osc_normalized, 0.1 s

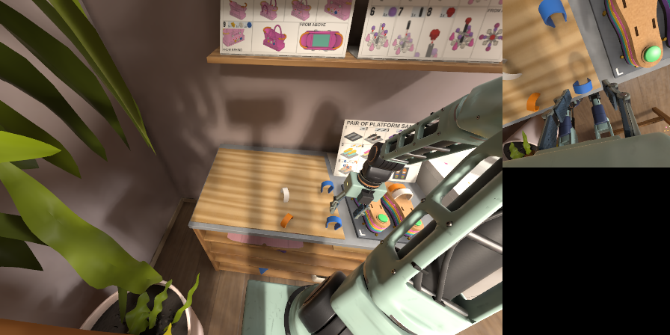R 374 -169 134, 1 0 -100, -14 -99 0, 74. Base. Camera 0 145 714, 69 8 -72, 12 -99 0

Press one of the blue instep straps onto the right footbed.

[-0.011, 0.025, -0.004, 0.000, 0.000, 0.000, -0.07, 0.000, 0.000, 0.000]
